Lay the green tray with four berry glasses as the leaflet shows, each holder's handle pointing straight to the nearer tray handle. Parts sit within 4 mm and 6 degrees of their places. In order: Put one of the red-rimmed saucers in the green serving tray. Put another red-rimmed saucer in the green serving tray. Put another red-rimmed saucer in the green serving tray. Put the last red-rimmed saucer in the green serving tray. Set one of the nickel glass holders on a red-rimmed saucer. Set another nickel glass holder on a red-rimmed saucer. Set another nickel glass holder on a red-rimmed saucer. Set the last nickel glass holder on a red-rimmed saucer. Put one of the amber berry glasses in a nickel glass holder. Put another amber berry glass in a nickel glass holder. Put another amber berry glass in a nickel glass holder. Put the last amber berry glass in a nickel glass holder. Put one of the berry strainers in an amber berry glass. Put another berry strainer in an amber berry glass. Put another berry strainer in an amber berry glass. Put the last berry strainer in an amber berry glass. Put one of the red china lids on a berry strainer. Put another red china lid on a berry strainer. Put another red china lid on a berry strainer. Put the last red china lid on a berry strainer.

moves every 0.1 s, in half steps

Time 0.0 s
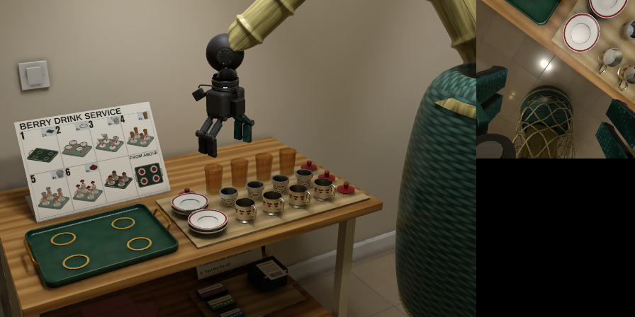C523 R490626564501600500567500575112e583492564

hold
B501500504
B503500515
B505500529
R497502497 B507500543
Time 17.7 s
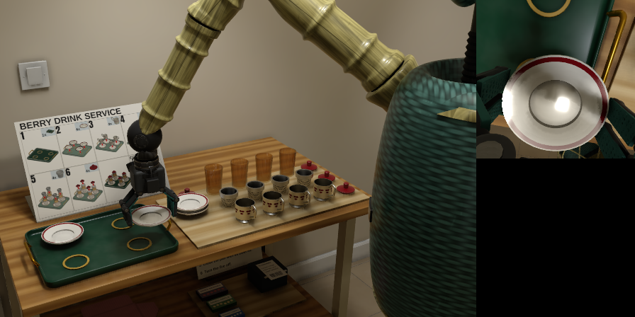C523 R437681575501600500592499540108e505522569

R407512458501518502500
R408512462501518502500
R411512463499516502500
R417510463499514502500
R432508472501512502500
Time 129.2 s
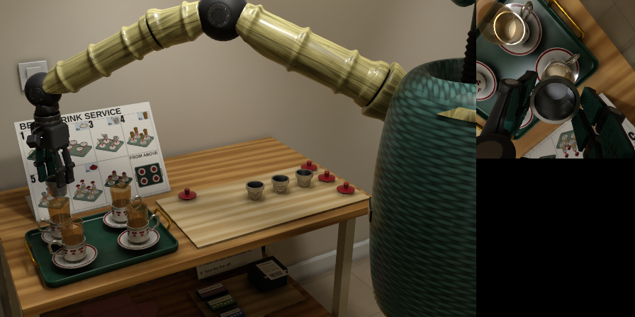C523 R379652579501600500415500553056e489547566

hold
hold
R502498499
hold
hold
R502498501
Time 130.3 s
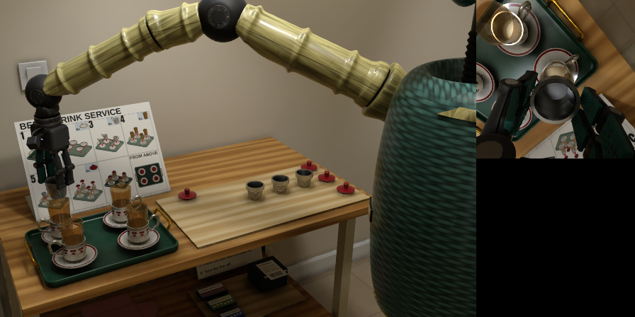C523 R379654579500600500415500553056e489547566

R497540497
R498540499e490522494
R500538500e492520494
R500530500
R500522500
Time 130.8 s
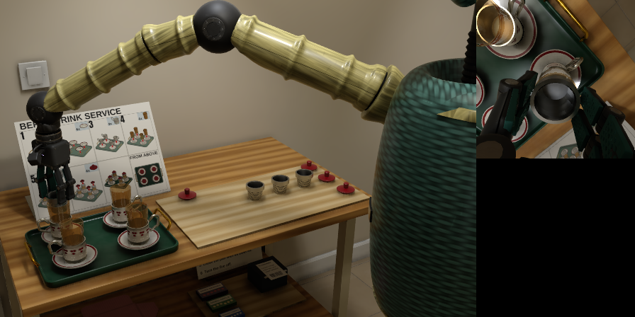C523 R379664579500600500415500553056e486553565

R502516499
hold
hold
R500500500
hold
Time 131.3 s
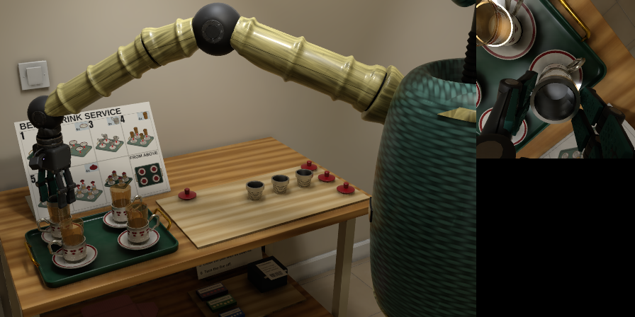C523 R379666579500600500415500553056e486554565

hold
hold
R500500500500500500518
hold
hold
hold
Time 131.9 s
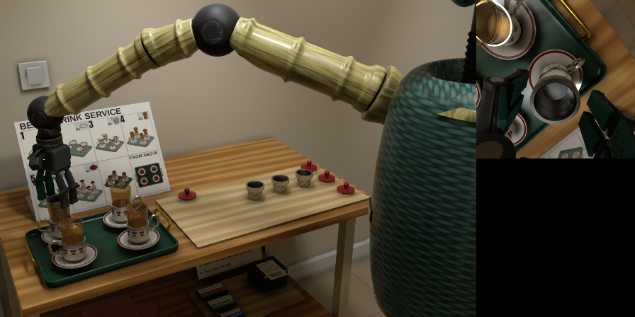C523 R379667579500600500415500553074e486555565

R502490499
R504480499
R514466504
R528456511
R550454521
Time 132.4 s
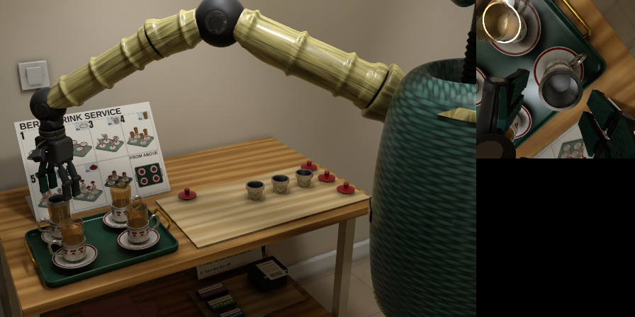C523 R382660580500600500415500553074e489548566

R574464533
R588480539
R595494542
R595504542
R592508540
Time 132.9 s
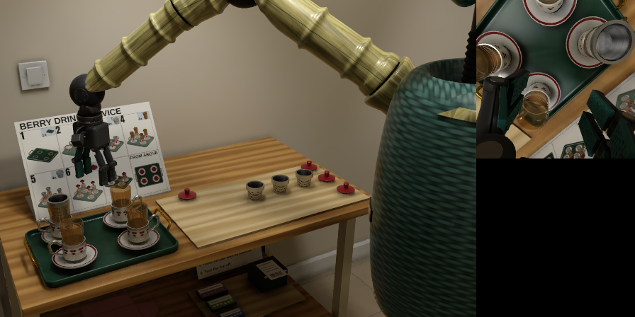C523 R405655591499600500415499553074e502528574

R595512542
R595514542
R592514540499500498503
R593514542
R594512540e543468525
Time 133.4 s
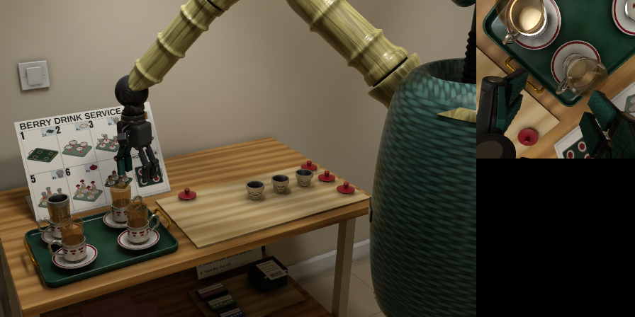C523 R428659601500600500415500553076e515517584

R594512540
R594514540
R593514542
R594514544
R592514540
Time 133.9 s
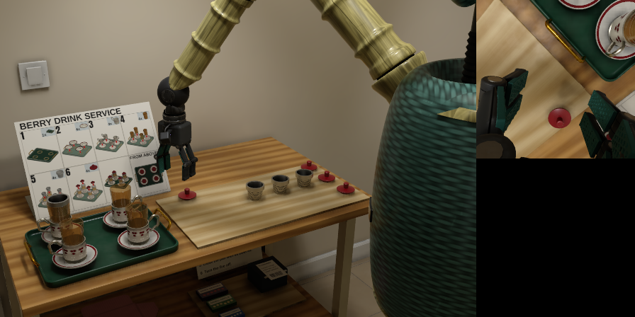C523 R456663615500600500415500553077e527510593

R594512540
R592512540
R593514542
R595514542
R592516540
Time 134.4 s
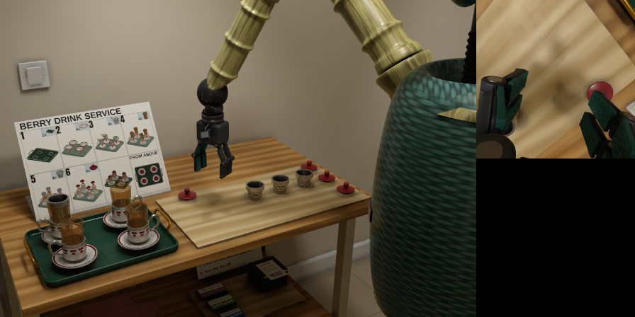C523 R482667626500600500415500553077e541506604

R590518539
R590524539
R588528539
R574530533
R554530522
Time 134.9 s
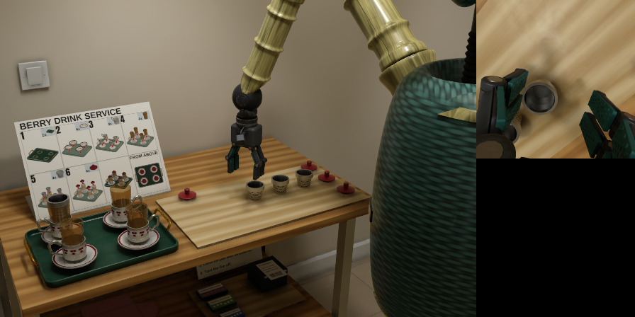C523 R506674637500600500415500553077e552507614

R532522512
R512510505
hold
hold
hold
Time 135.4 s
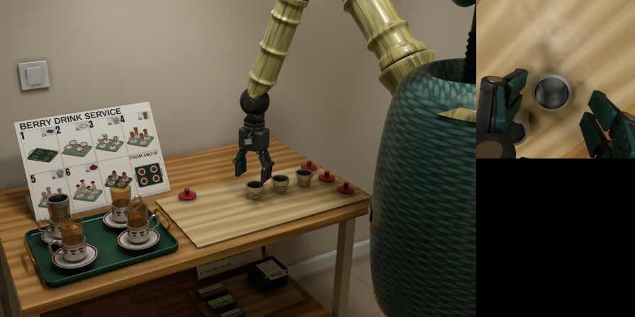C523 R510677639500600500415500553077e552508616

hold
hold
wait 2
R504516501
R509532502
R509534502
